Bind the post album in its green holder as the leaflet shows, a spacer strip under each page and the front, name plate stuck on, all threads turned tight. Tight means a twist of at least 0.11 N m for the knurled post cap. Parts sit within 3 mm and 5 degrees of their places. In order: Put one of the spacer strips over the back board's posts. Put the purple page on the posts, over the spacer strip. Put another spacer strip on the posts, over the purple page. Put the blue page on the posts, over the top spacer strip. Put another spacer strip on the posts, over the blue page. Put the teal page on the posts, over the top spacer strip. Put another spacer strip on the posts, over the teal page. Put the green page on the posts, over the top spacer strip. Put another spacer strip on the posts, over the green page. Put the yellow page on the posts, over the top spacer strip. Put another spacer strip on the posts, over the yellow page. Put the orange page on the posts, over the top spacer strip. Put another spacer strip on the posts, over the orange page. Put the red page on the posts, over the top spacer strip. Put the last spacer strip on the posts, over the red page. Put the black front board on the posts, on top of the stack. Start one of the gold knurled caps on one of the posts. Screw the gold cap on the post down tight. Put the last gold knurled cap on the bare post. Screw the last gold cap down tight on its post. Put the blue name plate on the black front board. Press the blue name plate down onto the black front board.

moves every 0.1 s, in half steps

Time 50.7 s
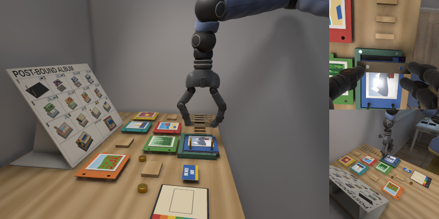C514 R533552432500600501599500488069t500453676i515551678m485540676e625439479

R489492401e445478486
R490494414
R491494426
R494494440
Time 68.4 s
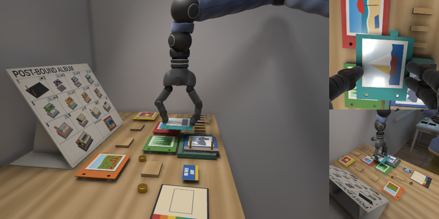C514 R516552437499600501599501489075t500452675i515550678m485550678e611436476

R573492445e542502508
R561494451e534504507
R552494457
R543494467
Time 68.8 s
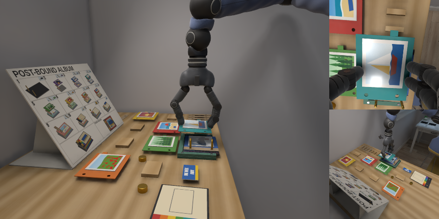C514 R528551428499600500599501489075t500452675i515550678m485550678e619436478

R534496473
R520496485
hold
hold
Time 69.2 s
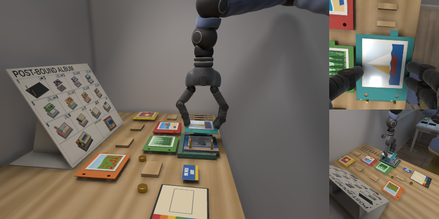C514 R532550425499600500599501489075t500452675i515550678m485550678e622437478

R500498496
R501498494
R499498487501500498500
R497498477
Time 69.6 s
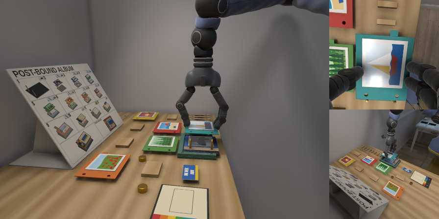C514 R531551424500600500599500489075t500452675i515550678m485550678e621436478

R496500470501500498500
R496500470500500496500
R497500477e479492493
R497500483
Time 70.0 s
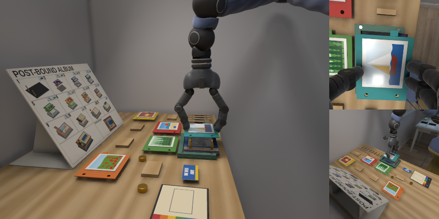C514 R531551419503600500599497489075t500452675i515550678m485550678e615434476

R499500488
R501502494
R501504498
R501506498
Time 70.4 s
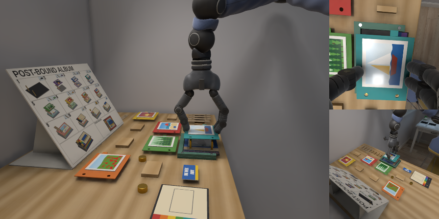C514 R530553418502600500599498489075t500452675i515550678m485550678e614434476

R500506496
R500506496
R501506498
R501506498
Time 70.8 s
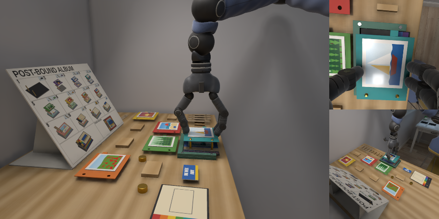C514 R530554418502600500599498489075t500452675i515550678m485550678e613435476

hold
hold
hold
R501510498
R501522498
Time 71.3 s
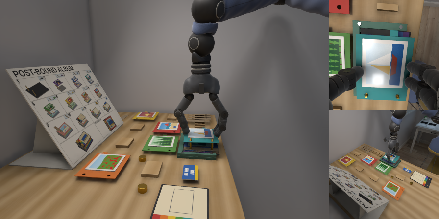C514 R530555418502600500599498489075t500452675i515550678m485550678e612436477

R501526498
R502520496
hold
R502500496
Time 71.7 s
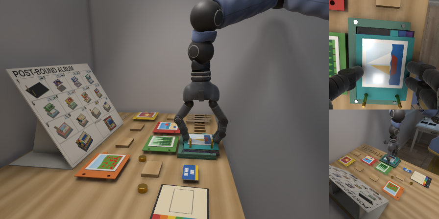C514 R530561418503600500599497489075t500452675i515550678m485550678e611439477

hold
R501498498
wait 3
Rt500505500i500496500m500496500
Rt500499500i500500499m500499500
Rt500498501i500502500m500502500
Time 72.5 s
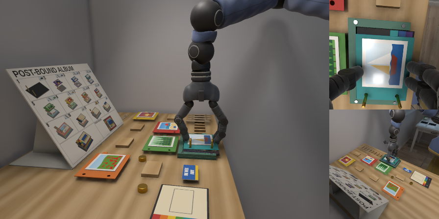C514 R530561418502600500599498489075t500451676i515550678m485549678e611439477

Rt500497501i500503500m500503500
Rt500494501i500504500m500505500
Ri500502500m500502500
Rt500496500
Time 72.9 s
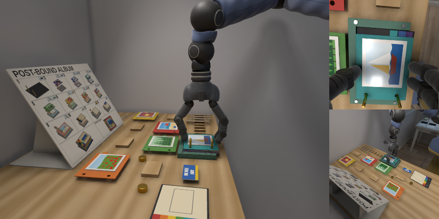C514 R530561418502600500599498489084t500446677i515553678m485553678e611439477

Rt500497500
R502488501
R503472508e520490500
R503466528t500501500e534490502
R506474555e549502509
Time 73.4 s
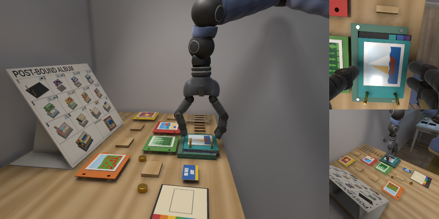C514 R531556421502600500599498489086t500444677i515553678m485553678e615437477

R510486577e560516514
R510492590e563522515
R510496594502502501500e560526514
R510496594e556522512
